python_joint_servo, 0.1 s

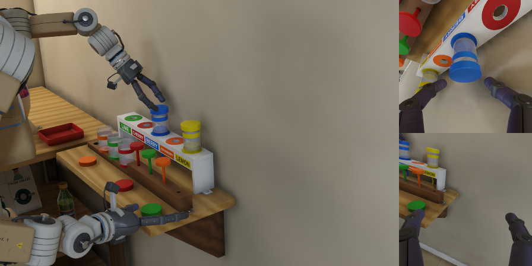R joints -37 5 -7 107 -7 8 78, 329 -196 113, 94 26 -21, 29 -94 16, 126, tips 0 -74 146, 0 74 147. L joints 67 34 -63 61 -56 -5 -31, 591 229 200, 45 -44 -78, 71 71 1, 60, tips 0 39 146, 0 -38 146. Torso joints 619. Base. Camera -221 -1208 741, 52 78 -36, 82 -57 -4
right.servo_j([-0.644, 0.084, -0.121, 1.867, -0.116, 0.140, 1.359])
right.gripper.move(0.126)
right.move_thumb(0.000, -0.074, 0.146)
right.move_index(0.000, 0.074, 0.147)
left.servo_j([1.165, 0.590, -1.101, 1.068, -0.974, -0.095, -0.548])
left.gripper.move(0.060)
left.move_thumb(0.000, 0.039, 0.146)
left.move_index(0.000, -0.038, 0.146)
torso.move(0.619)
base.move(0.000, 0.000, 0.000)

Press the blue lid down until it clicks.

left.servo_j([1.167, 0.601, -1.097, 1.085, -0.984, -0.097, -0.540])
base.move(0.000, 0.000, -0.001)
